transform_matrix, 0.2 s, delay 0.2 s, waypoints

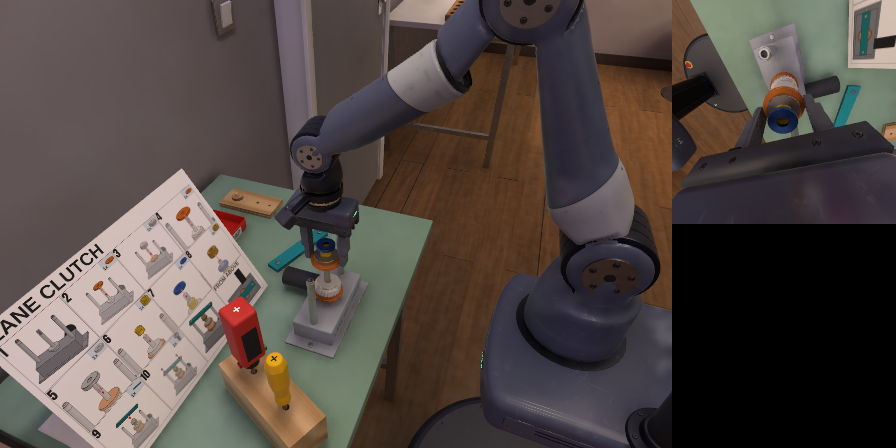R 476 32 959, -1 0 -100, 100 3 -1, 56. Base. Camera 204 578 1533, 32 -70 -64, -92 -40 -3
matrix: -0.027 1.000 -0.014 0.476 1.000 0.027 0.001 0.032 0.001 -0.013 -1.000 0.959; gripper: 0.056
base: 0.000 0.000 0.000

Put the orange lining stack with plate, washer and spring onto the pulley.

matrix: -0.026 1.000 -0.011 0.476 1.000 0.026 0.005 0.032 0.006 -0.011 -1.000 0.943; gripper: 0.046
